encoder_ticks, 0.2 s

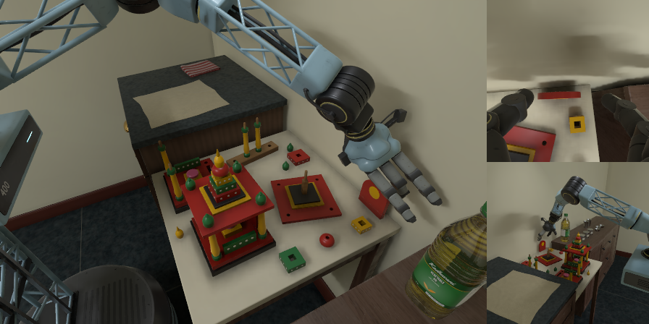R joints -12 67 -49 78 84 38 25, 969 -237 896, 50 -9 -86, -7 -100 6, 96, tips 0 -60 176, 30 125 157, 0 59 178, -30 125 157. Torso joints 533. Base. Camera 504 -579 1364, 24 74 -63, 93 -36 -7
1913,2805,1491,2940,3002,2480,2336,96,0,-60,176,30,125,157,0,59,178,-30,125,157,533,0,0,2048

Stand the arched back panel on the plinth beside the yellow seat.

1912,2804,1492,2942,3005,2476,2331,96,0,-61,176,30,125,157,0,59,178,-30,125,157,533,0,0,2048
